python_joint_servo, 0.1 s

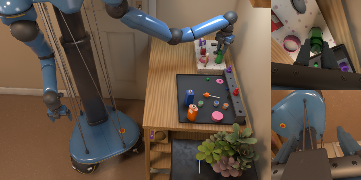R joints 8 -42 128 0 -94 12, 147 -225 727, -14 2 -99, -35 -94 3, 94. L joints 74 49 62 0 -110 -143, 242 801 941, 0 0 -100, 93 36 0, 27. Torso joints 637. Base. Camera 1098 -107 1821, -65 25 -72, 40 91 -5
right.servo_j([0.140, -0.733, 2.234, 0.001, -1.641, 0.217])
right.gripper.move(0.094)
left.servo_j([1.300, 0.849, 1.077, 0.000, -1.925, -2.501])
left.gripper.move(0.027)
torso.move(0.637)
base.move(0.000, 0.000, 0.000)

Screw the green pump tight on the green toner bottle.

left.servo_j([1.299, 0.847, 1.075, 0.000, -1.922, -2.889])
left.gripper.move(0.042)
